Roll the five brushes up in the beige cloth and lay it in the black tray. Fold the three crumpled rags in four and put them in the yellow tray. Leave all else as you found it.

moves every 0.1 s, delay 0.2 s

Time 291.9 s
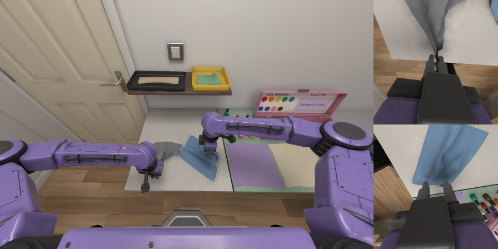C550 R526644324500600501502499600036e603574296 L463655298500600500599500487011e385577281 E500550

L461491498500517501500
L461492499500518501500
L462493500500519501500
L463494502500520501500
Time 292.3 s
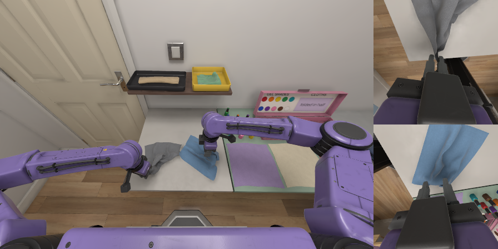C550 R526643324500600501502499600036e604574296 L450651297501600500595499469011e376577268 E500550

L463495505500521501500
L464495507499521500500
L466496508499521500500
L472497507500518500500
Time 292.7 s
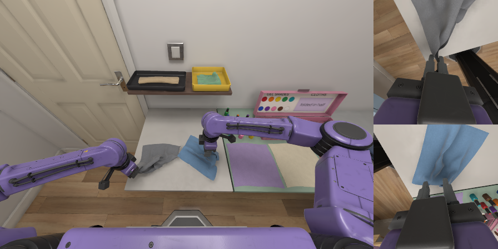C550 R526643324500600501502499600036e604574296 L437649298500600500585500447011e370577253 E500550

L479498506500513501500
L488499503500507501500
hold
hold
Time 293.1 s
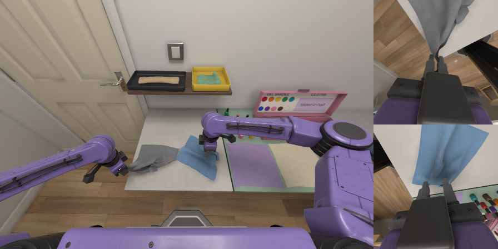C550 R526643324500600501502499600036e604574296 L428648300500600500573500431011e368577245 E500550

hold
hold
R493500497500496500500 L500500500501501498500
R486501495500492500500 L500500501501501495500
R476502491499486500500 L499500500501502492500
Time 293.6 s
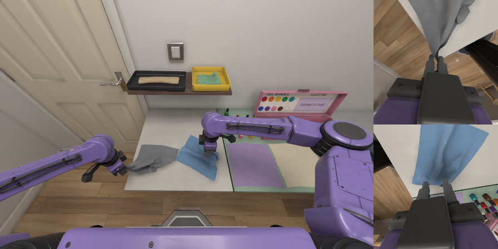C550 R526643324500600501502499600036e604574296 L427648300500600499572500430011e368577244 E500550

R468502489499482500500e477506514 L498500500501503490500
R463504487500479500500e472507516 L498500500501503488500
R461505487500478501500e470509514 L499500500501503487500
R461507487500478501500e467508514 L500500500501503487500
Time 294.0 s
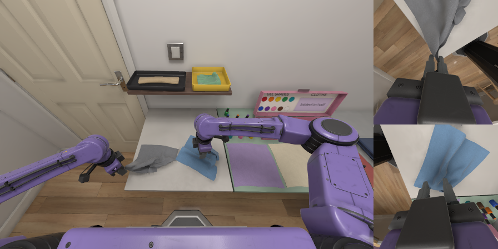C550 R517644321500600500485500599036e598574299 L427648300509600501570494428011e367577239 E500550

R460507488500478501500e466510513 L501500500501503488500e500500485
R459507488500477500500e463510512 L501500500501503488500
R459508489500477500497e463512510 L501500500501503488500
R459509490500478500500e463513508 L501499500500503490500
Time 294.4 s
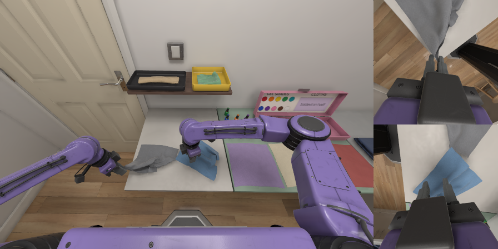C550 R504646317500600500460500591036e587577304 L427648301524597501565485426011e367578233 E500550

R459510490500478501497e461514506 L501499500500502494500
R458512491500478501500e460514504
R457514491500477501500e460518501 L501500500500500499500
R457516491501478501500
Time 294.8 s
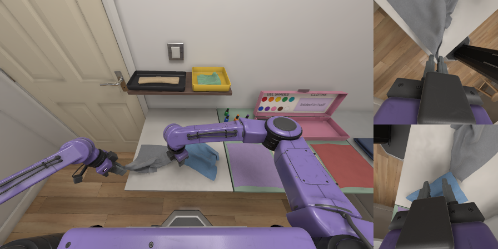C550 R490649313501600499436501577033e574581307 L427648301534594500561478424011e368578230 E500550

R456518491501478501500
R456520492501478501500e457519494
R457521493500478501500e457521491
R463518495500481501500e463519490
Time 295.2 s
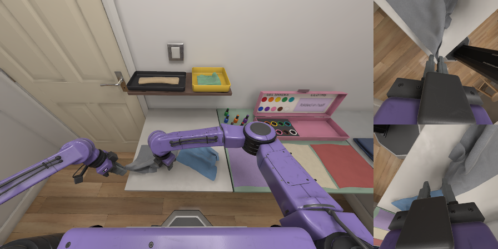C550 R475656310500600500418501558033e559587307 L428649301534594501561478424011e368578229 E500550

R471514496500486501500
R483509498501492501500
hold
hold
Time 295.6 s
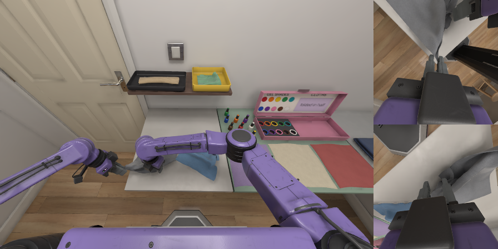C550 R462661308500600499408501539033e546593304 L428649301535594501561478424011e368578229 E500550

R500500500
R500500500500500500500
hold
hold
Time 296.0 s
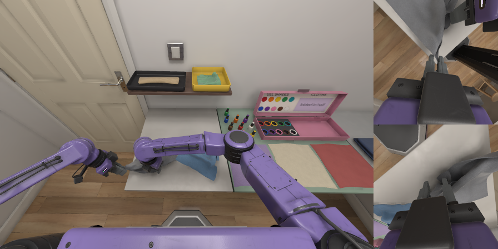C550 R461662308500600500407500537033e544594303 L427649301534594501561478424011e367578229 E500550

R498504499
R496509498501500501500
R494516498501499502500
R493519498
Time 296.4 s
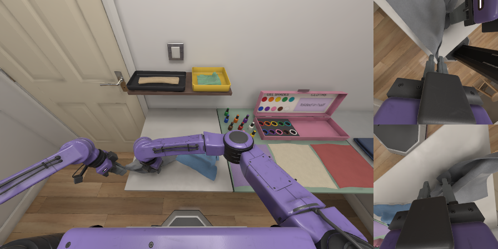C550 R460663308500600500407500537033e543594303 L427649301534594501561478424011e367578229 E500550

R495519499e496513495
R497515499
R499510501
R500506501
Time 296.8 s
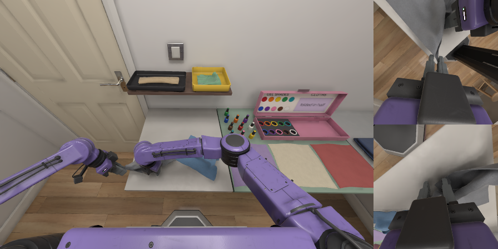C550 R459669307498600500407498536033e542598301 L428648300535594501561478424011e368578229 E500550

hold
R500503501
hold
R500503501500500500500
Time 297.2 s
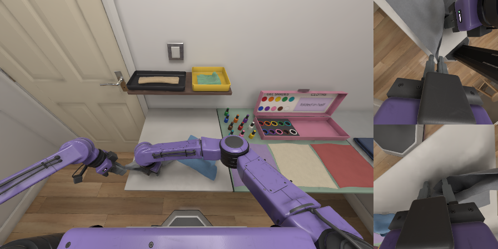C550 R458670307498600501407498536033e541598301 L427648301534594501561478424011e367578230 E500550

hold
hold
R501502501501500503500
R501502501502500505496
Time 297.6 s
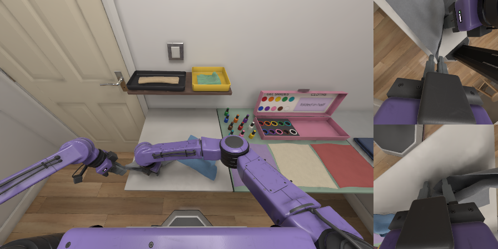C550 R458670308497600501407497536032e541598301 L427648301534594501561478424011e367578230 E500550

R500502501502500505500
R499501501501501504496
R498501501
R498501501500500502495
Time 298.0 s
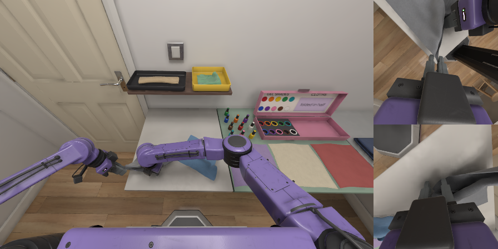C550 R458670308492600503407492536025e544599302 L428648301535594501561478424011e368578229 E500550

R498501501501500502500
R498501501501500502496
R498501501501500502500
R498501501501500502496
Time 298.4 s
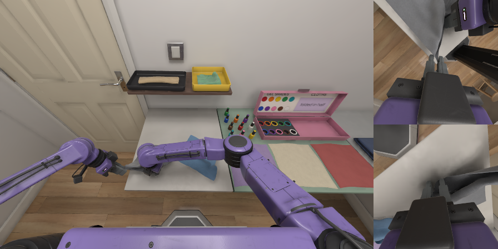C550 R457670308490599504407489536016e545599302 L428648301535594501561478424011e368578229 E500550

R498501502
R498501502500500501497
R497501502
R497501501500500500497
